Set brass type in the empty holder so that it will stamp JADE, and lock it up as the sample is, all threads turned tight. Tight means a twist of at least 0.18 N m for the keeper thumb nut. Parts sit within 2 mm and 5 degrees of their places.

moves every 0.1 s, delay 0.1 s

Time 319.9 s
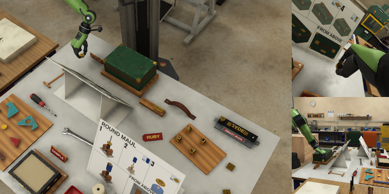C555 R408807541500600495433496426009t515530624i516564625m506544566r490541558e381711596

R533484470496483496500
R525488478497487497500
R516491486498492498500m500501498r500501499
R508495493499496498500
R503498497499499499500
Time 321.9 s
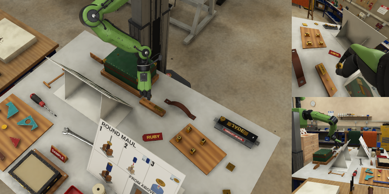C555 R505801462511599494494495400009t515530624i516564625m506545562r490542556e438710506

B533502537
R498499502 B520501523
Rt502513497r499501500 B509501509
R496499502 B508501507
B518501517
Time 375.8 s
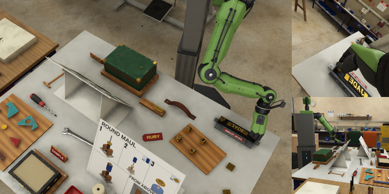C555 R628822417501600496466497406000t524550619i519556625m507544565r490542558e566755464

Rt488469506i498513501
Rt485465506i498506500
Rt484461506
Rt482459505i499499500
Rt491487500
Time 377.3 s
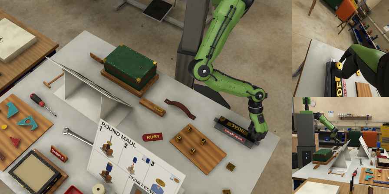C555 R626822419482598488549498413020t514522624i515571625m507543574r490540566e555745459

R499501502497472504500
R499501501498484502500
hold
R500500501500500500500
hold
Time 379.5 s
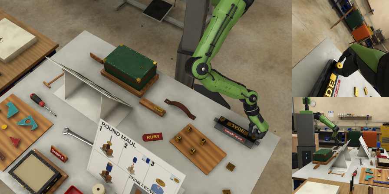C555 R626823418483595476579499439008t516531624i521564625m506544571r490540564e552739456

R501499500502516498500m500500497r500500497
R500499499502520497500i505470486m500500497r500500497
R499499498502521496500
R499498498502521496500t510534484m500500497r500501497
R499499499501518497500
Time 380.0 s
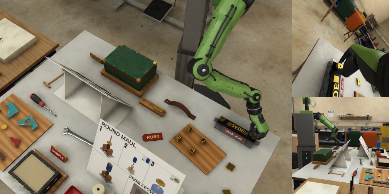C555 R627823419482597485559498419007t510531624i516563625m506544567r490540559e554744458

R498499499501514498500m500500497
R498499499500508499500t513534485i504471487m500501498r500501499
hold
Rt515534484i504472487m500501499r500502499
R498499500500501500500t515535483
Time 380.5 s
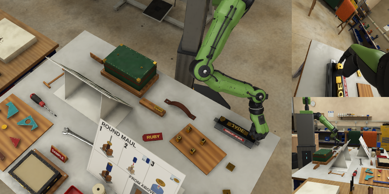C555 R627823418484598490541497409007t509531624i518562624m506545563r490542556e556747460

hold
R498499501t516535484
hold
Ri505473488
hold
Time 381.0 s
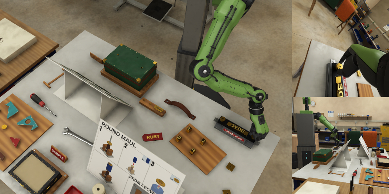C555 R627823418484598490541497409008t510530624i516562624m506545563r490543556e556747460

hold
R498499501500507499500
R497499501501512498500t515536483
R497499501501515497500
R497499501501514498500
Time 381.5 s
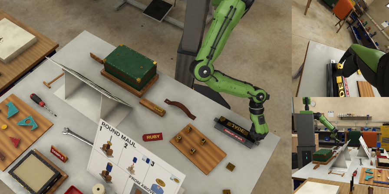C555 R627823418485599492534497406009t511530624i515563624m506545563r490543556e557748460

R498499501500509499500t516536483
hold
R498499501500502500500
hold
hold
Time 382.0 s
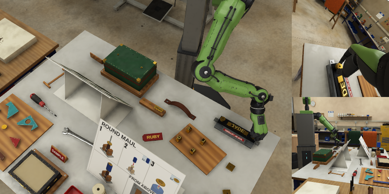C555 R626823418487599494522497402009t512531624i515563625m506545563r490543556e559750461

Rt508519494i502486495
Rt499500500i500499500
Rt500498500i500501500
Rt501497500i500502500
Rt501497500i500503500
R499500501t501493500i500505500m500500502r500499502
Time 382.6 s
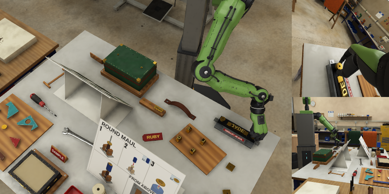C555 R626823418487599494521497402012t512528624i515566625m506545563r490543556e559750461

Rt502495500i500506500m500499507r500498506
Rt502497500i500503500m500498507r500497507
R500497500t502498500i500502500m500499508r500498506
R500491501499500500500r500499505
R500484501498500500500t501498500m500500502r500500503
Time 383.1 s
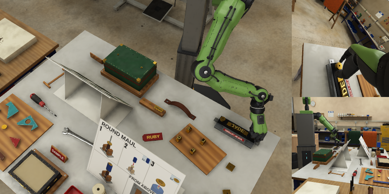C555 R626822419486599494521497402020t514523624i515572625m506543570r490540563e558749461

R501478501496500500500m500500502
R499469507496500500500t501491500i500508500
R496461520496501501500t500490500i500510500
R493455530496502501500t500491500
R492454533496502501500
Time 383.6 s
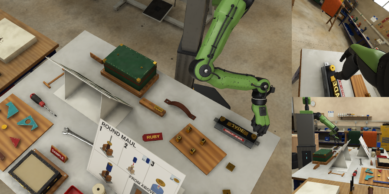C555 R625808422486598488520491402031t515515624i515579625m506543574r490540566e555741455

R493459529496501501500
R494469523
R496481514499501500500
R498492506
hold
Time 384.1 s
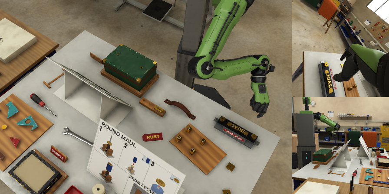C555 R622789435486597482518485403037t515511624i515582625m506543574r490540566e553732449

hold
hold
hold
R500500500500500500500
hold
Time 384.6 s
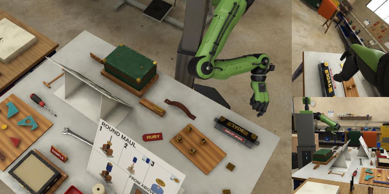C555 R622789436485597482518485403037t515511624i515582625m506543574r490540566e553732449

hold
hold
hold
hold
hold
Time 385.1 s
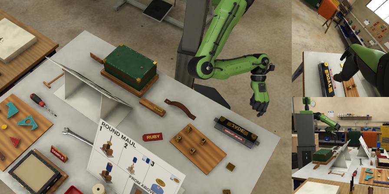C555 R622789436485597482518485403037t515511624i515582625m506543574r490540566e553732449

done
